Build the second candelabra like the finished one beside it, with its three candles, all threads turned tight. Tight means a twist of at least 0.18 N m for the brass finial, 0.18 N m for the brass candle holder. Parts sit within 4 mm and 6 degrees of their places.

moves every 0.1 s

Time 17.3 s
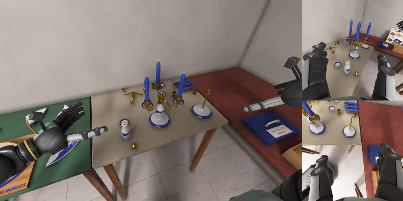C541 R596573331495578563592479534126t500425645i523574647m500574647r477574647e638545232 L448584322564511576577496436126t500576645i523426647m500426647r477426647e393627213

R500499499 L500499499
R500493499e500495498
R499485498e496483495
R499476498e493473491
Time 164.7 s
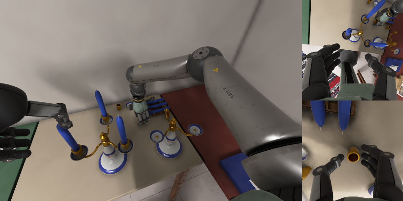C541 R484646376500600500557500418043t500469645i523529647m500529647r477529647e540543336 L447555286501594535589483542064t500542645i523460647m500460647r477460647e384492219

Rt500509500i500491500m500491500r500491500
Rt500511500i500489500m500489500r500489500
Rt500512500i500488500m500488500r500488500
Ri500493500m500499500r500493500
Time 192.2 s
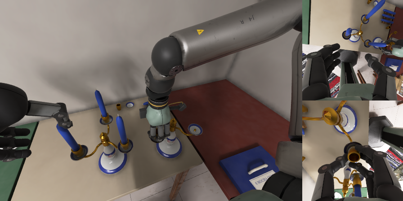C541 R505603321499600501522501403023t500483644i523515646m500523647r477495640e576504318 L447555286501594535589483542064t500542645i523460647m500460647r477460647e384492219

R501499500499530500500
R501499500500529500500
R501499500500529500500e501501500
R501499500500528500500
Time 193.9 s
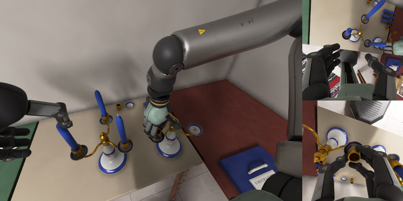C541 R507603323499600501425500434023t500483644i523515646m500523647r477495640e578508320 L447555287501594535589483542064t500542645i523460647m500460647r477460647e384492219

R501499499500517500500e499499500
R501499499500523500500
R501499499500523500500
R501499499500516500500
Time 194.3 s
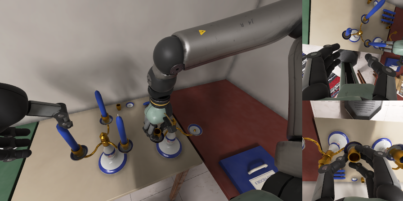C541 R507603323499600501409500458023t500483644i523514646m500524647r477495640e578508321 L447555287501594535589483542064t500542645i523460647m500460647r477460647e384492219

hold
hold
Rt500518492i500488495m500484495
Rt500508497i500495498m500493498
Rt500499500i500501500m500500501
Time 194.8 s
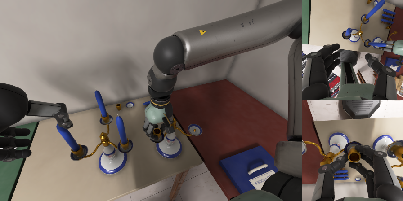C541 R507603323499600501407500463024t500483644i523515646m500524647r477495640e579509321 L447555286501594535589483542064t500542645i523460647m500460647r477460647e384492219

Rm500501500r500501500
Rt500499500r500502500
Ri500501499m500500499
Rt500499500i500502500m500501500r500503501
Rt500494500i500508500m500505500r500510502
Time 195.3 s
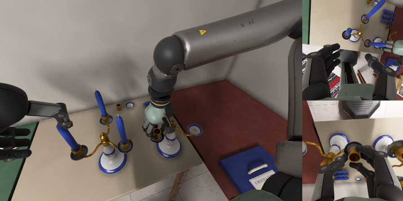C541 R507603323499600501407500463028t500481644i523517646m500526647r477497641e579509321 L447555287501594535589483542064t500542645i523460647m500460647r477460647e384492219

Rt500489500i500512500m500508499r500519504
Ri500512500m500506499r500522504
Rt500495501i500505501m500502500r500520504
Rt500499501i500500501m500499501r500514503
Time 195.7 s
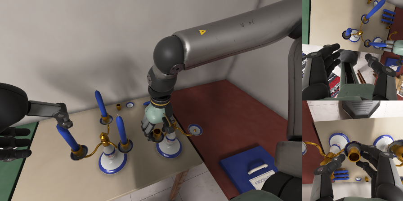C541 R507603323499600501407500464044t500472644i523528646m500533646r477518645e579509321 L447555287501594535589483542064t500542645i523460647m500460647r477460647e384492219

R500498499i500498500m500497500
R500492499m500497500
R500485499t500498500i500502500m500500499r500505500
R501479499500499500500t500497500i500504500m500501500r500505500
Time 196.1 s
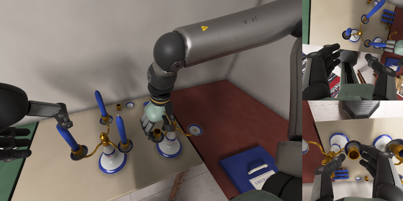C541 R507600323499600501407500464041t500472645i523526646m500530646r477526647e579507320 L447555287501594535589483542064t500542645i523460647m500460647r477460647e384492219

R501474499501495500500m500501500e502487489
R501467502502486500500i500502500m500499500e503483485
R502463507502477500500e504477479
R505468513504470500500t500499500e505477477
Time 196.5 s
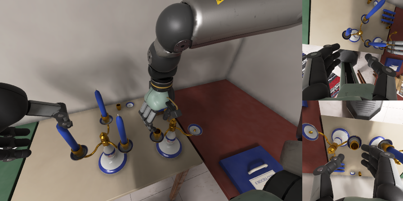C541 R508587324499600503416500446044t500469645i523530647m500531646r477530647e581500313 L447555287501594535589483542064t500542645i523460647m500460647r477460647e384492219

R507479519506467500500e507486483
R508491524507465500500e508496492
R509501528508465500500e509504499
R510508529508466499500e509510505
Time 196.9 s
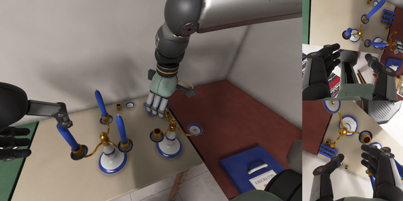C541 R511582335495599511454507412044t500469645i523530647m500530646r477530647e585497308 L447555287501594535589483542064t500542645i523460647m500460647r477460647e384492219

R511511530508466497500
R511513530508466496500
R510514530507466496500
R510514531505466495500
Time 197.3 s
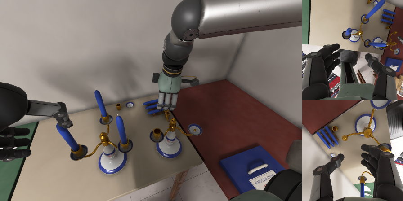C541 R515587348493598518503518402044t500469645i523530647m500530646r477530647e588501311 L447555287501594535589483542064t500542645i523460647m500460647r477460647e384492219

R510514531504466493500
R510513532502466493500e494512513
R510513531500467493500e493516516
R511515532498466493500
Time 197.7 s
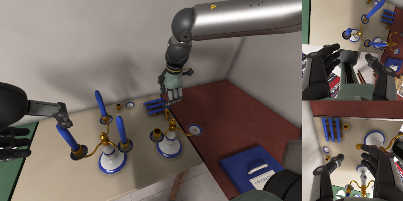C541 R519593362494599516552516416044t500469645i523530647m500530646r477530647e587507316 L447555287501594535589483542064t500542645i523460647m500460647r477460647e384492219

R510517532497466493500e482512516
R509521530496467494500e480515518
R509528528495469495500e479520521
R508536524495472496500e481525521
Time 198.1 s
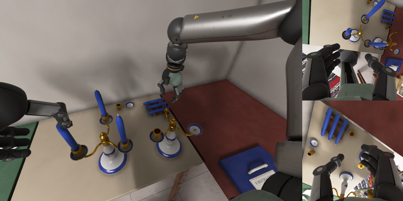C541 R523603376498600506586505450044t500469645i523530647m500530646r477530647e579513323 L447555286501594535589483542064t500542645i523460647m500460647r477460647e384492219

R506542519496477497500e484530520
R505546513498482498500e488532518
R504546507499487499500e493533515
R503540503499491500500e495530512
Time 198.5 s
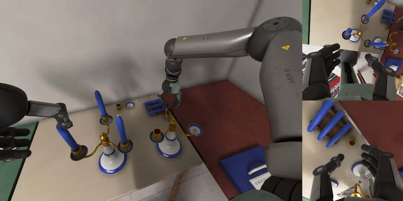C541 R525623382501600500597500476044t500469645i523530647m500530646r477530647e573527331 L447555286501594535589483542064t500542645i523460647m500460647r477460647e384492219

R501528501500495500500e497521507
R500519500
R500512499501499500500
R500508499
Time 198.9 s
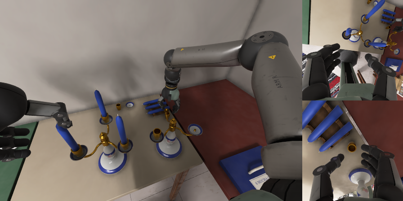C541 R525632383501600500598500481044t500469645i523530647m500530646r477530647e573533333 L447554286501594535589483542064t500542645i523460647m500460647r477460647e384492219

R500505499500499500500e500508502
R500502499
hold
hold
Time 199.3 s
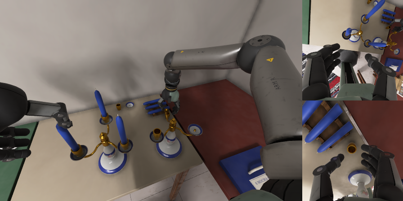C541 R525634383501600500598499482044t500469645i523530647m500530646r477530647e573535333 L447555286501594535589483542064t500542645i523460647m500460647r477460647e384492219

hold
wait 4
R498507498
R496516498500500501500
R497519499e497516504
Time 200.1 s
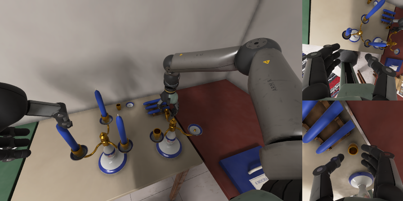C541 R524639383500600500598500482044t500469645i523530647m500530646r477530647e572537334 L447555286501594535589483542064t500542645i523460647m500460647r477460647e384492219

R499518499e499519504
R500514499
R501509499
R500505499
